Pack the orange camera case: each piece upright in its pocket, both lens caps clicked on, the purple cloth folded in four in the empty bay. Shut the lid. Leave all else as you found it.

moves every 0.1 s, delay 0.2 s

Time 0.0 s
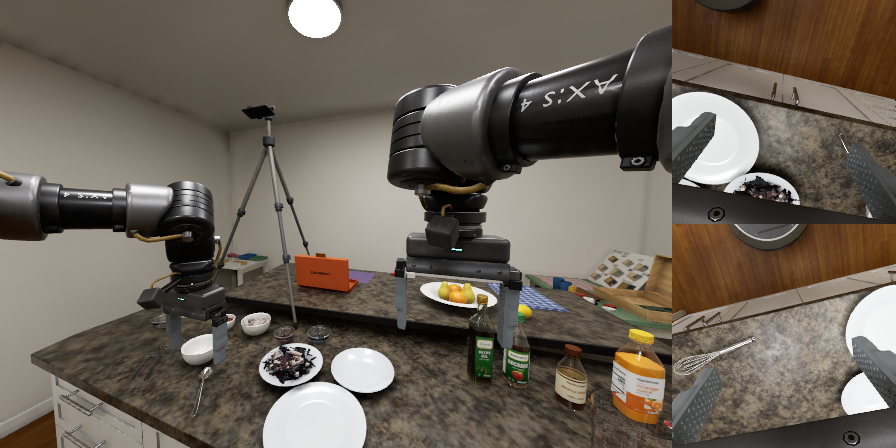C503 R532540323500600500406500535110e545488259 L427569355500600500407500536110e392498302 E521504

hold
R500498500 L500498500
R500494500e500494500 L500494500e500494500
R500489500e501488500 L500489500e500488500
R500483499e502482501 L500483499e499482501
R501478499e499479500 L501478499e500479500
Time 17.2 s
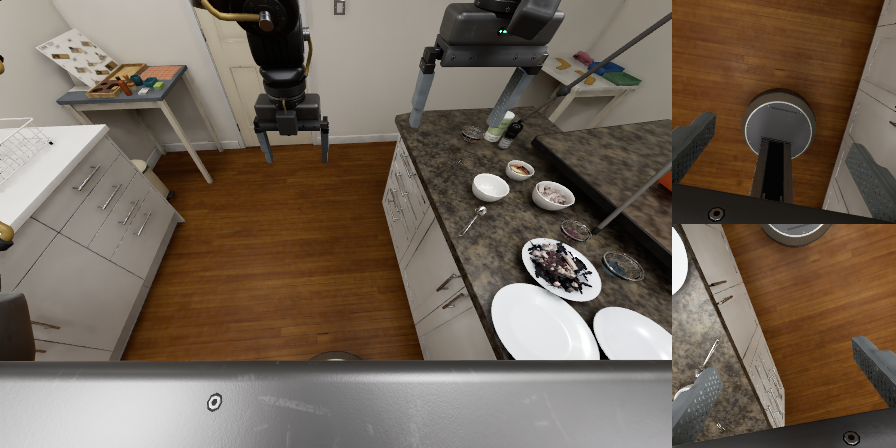C554 R540548334500600500400500500110e588476289 L474581354500600500600500500110e425494314 E500554

B535500503
B538500503
B541500503
B545500503
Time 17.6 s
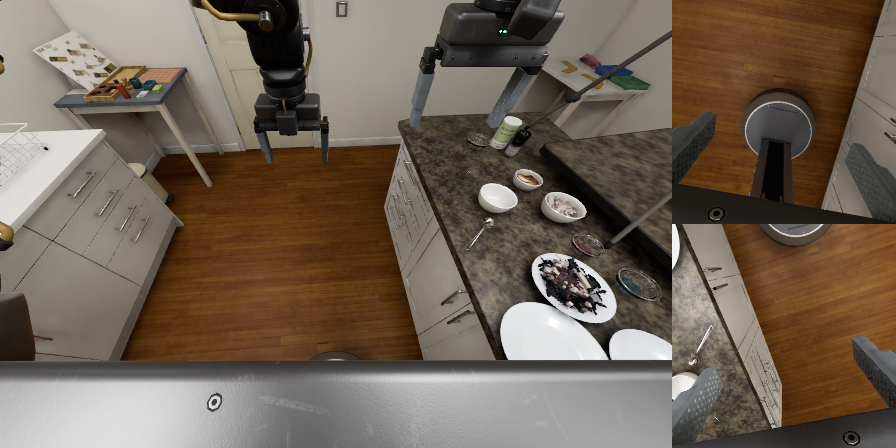C554 R540548334500600500400500500110e588476289 L474581354500600500600500500110e425494313 E500554

B548500503
B550500503
B553500503
B555500503
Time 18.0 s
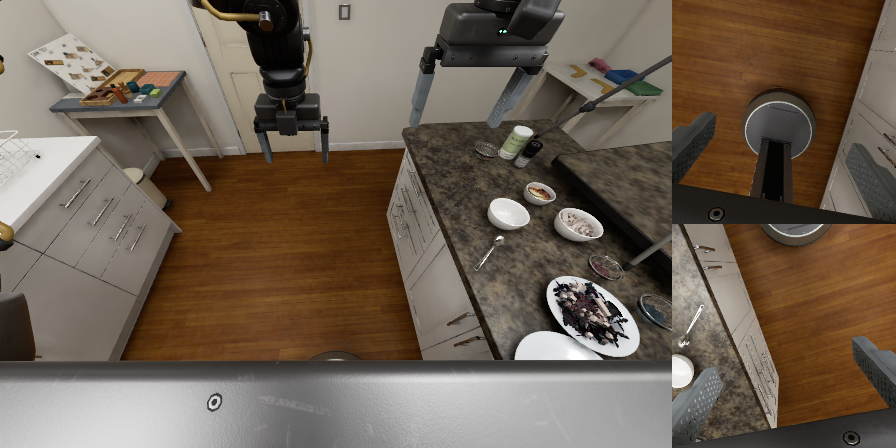C553 R540548334500600500400500500110e588476288 L474580354500600500600500500110e425494313 E500554

B557500503
B560500504
B561500504
B564500504
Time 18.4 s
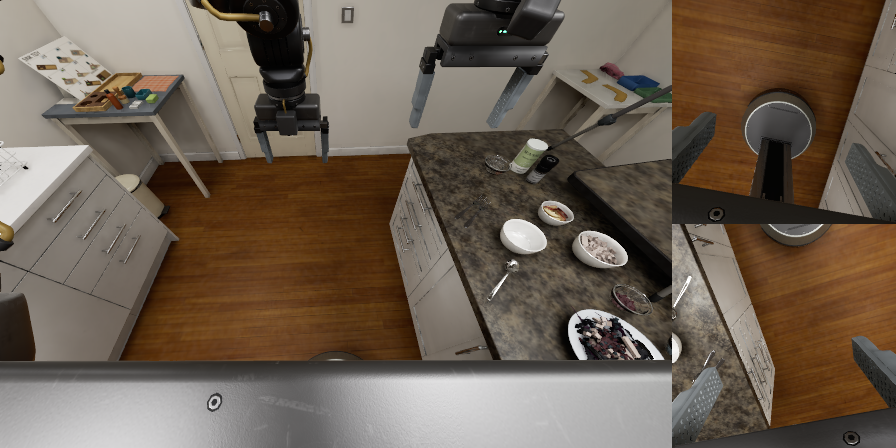C554 R540548334500600500400500500110e588476287 L474581354500600500600500500110e425494312 E500554

B566500504
B567501504
B568501504
B568500502
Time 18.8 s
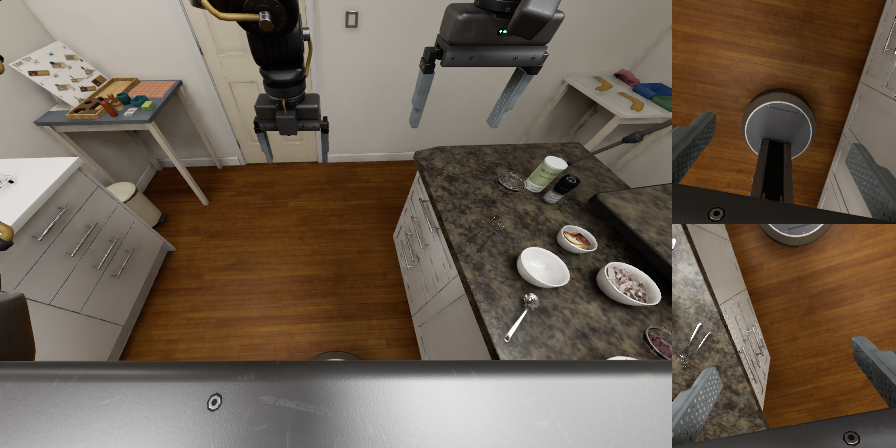C554 R540548334500600500400500500110e588476287 L474580354500600500600500500110e425494312 E500554

B571500502
B572500504
B571501505
B572500504
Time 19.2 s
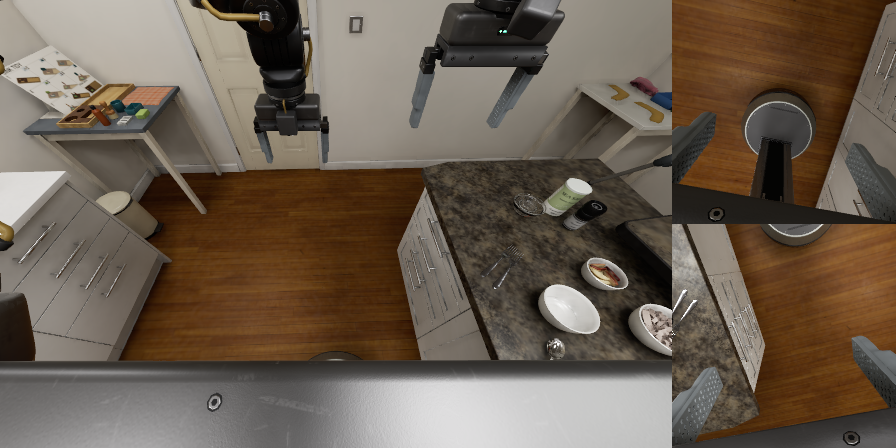C553 R540548334500600500400500500110e588476287 L474580354500600500600500500110e426494312 E500554

B573500503
B573500503
B573501505
B575501505
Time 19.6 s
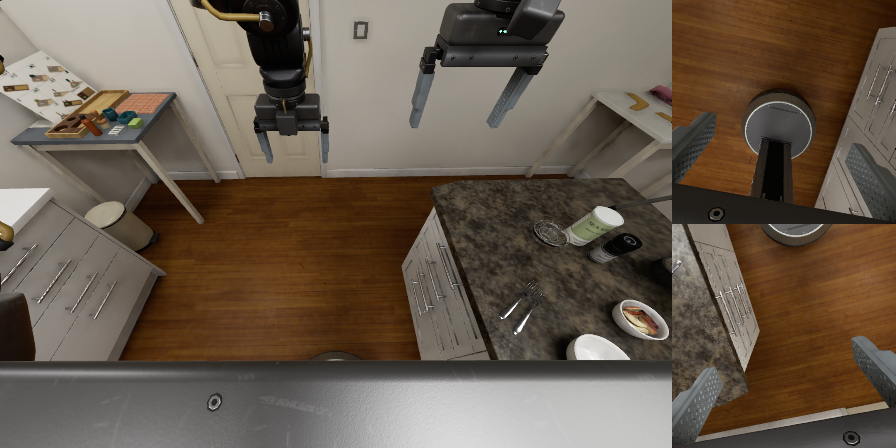C554 R540548334500600500400500500110e588476286 L474581354500600500600500500110e426494311 E500554

B573500503
B573500502
B572500504
B571501505
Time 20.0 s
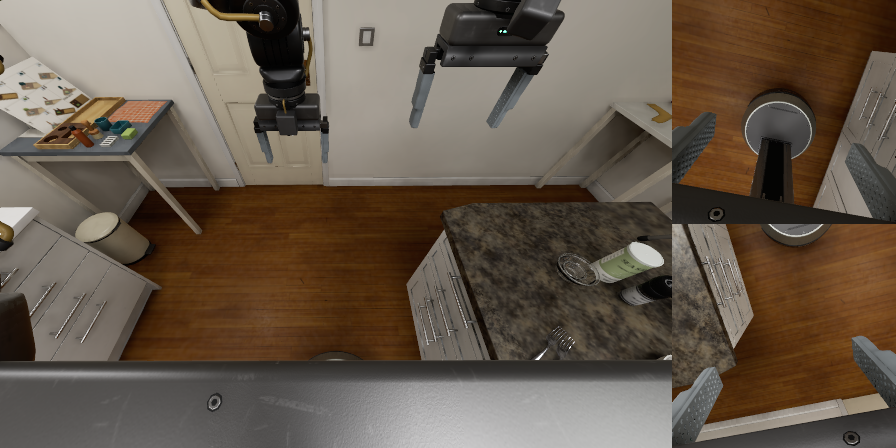C554 R540548334500600500400500500110e588476286 L474581354500600500600500500110e425494311 E500554

B571500504
B570500503
B567500503
B567501505
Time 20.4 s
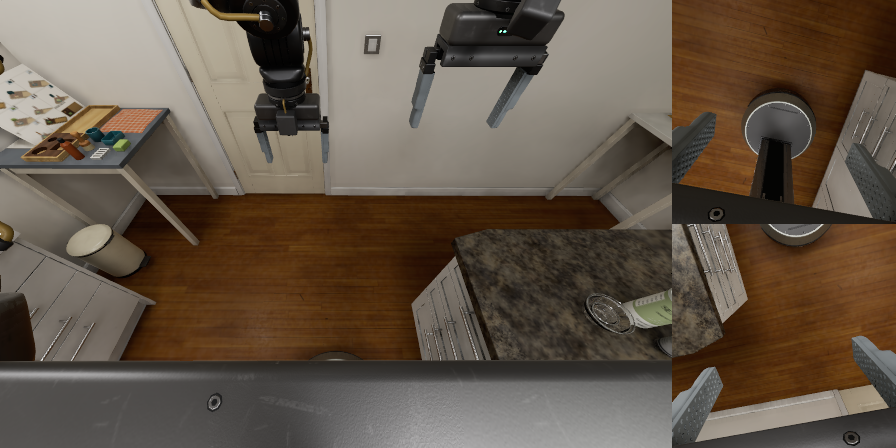C554 R540548334500600500400500500110e588476287 L474581354500600500600500500110e425494311 E500554

B565500504
B563500502
B561500503
B559500504
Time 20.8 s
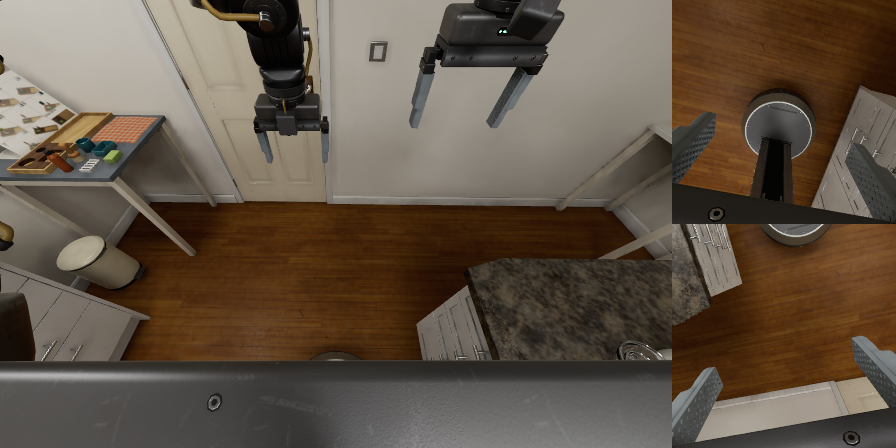C554 R540548334500600500400500500110e588476287 L474581354500600500600500500110e425494311 E500554

B558500503
B555500503
B553501504
B549501504
